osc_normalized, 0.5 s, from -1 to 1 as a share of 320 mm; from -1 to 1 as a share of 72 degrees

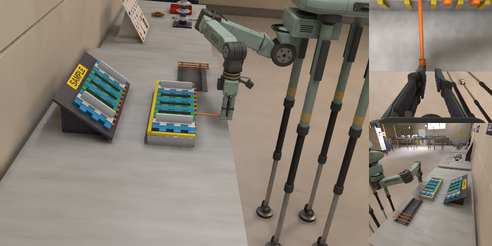R 494 377 49, 0 0 -100, -2 -100 0, 18. Base. Camera 716 1834 769, -4 -88 -47, -100 1 7

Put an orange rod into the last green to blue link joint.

[0.229, -0.006, -0.002, 0.000, 0.000, 0.000, 0.70, 0.000, 0.000, 0.000]
